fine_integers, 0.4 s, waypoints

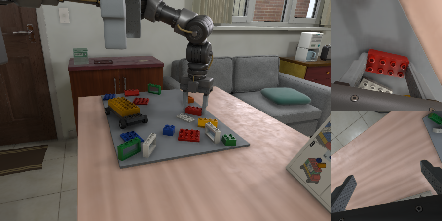R 457 -74 1162, 0 0 -100, 0 100 0, 110. L 611 446 857, 0 0 -100, 90 -43 0, 62. Base. Camera 510 -375 1184, -1 92 -38, 100 2 2
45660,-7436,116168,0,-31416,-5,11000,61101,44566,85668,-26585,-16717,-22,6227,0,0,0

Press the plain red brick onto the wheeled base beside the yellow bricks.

45678,-7418,116153,1,-31414,-3,11000,58218,42967,90322,-25306,-18598,-38,5126,-13,0,2
